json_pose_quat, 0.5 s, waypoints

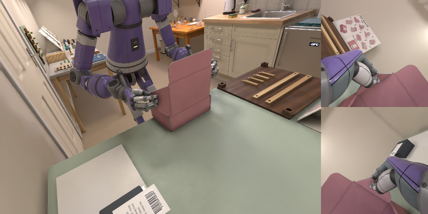R 471 -214 959, 74 67 -2, 67 -74 -2, 0, tips 16 41 124, 22 53 125, 3 53 124, -12 53 120. L 501 73 962, 60 -80 -2, -80 -60 1, 0, tips 15 -37 124, 20 -50 125, 5 -49 123, -12 -48 121. Base. Camera 906 -501 1261, -68 48 -56, 64 75 -14
{"right": {"position": [0.471, -0.214, 0.959], "rotation": [0.257, -0.668, -0.251, -0.652], "gripper": 0.000, "thumb": [0.016, 0.041, 0.124], "index": [0.022, 0.053, 0.125], "middle": [0.003, 0.053, 0.124], "ring": [-0.012, 0.053, 0.120]}, "left": {"position": [0.501, 0.073, 0.962], "rotation": [0.319, 0.638, -0.317, 0.625], "gripper": 0.000, "thumb": [0.015, -0.037, 0.124], "index": [0.020, -0.050, 0.125], "middle": [0.005, -0.049, 0.123], "ring": [-0.012, -0.048, 0.121]}, "base": [0.000, 0.000, 0.000]}

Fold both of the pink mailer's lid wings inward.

{"right": {"position": [0.465, -0.180, 0.958], "rotation": [0.207, -0.686, -0.199, -0.668], "thumb": [0.018, 0.068, 0.110], "index": [0.020, 0.036, 0.117], "middle": [0.005, 0.043, 0.120], "ring": [-0.012, 0.052, 0.120]}, "left": {"position": [0.488, 0.044, 0.961], "rotation": [0.271, 0.660, -0.268, 0.648], "thumb": [0.017, -0.067, 0.111], "index": [0.019, -0.036, 0.119], "middle": [0.004, -0.044, 0.121], "ring": [-0.012, -0.043, 0.119]}}
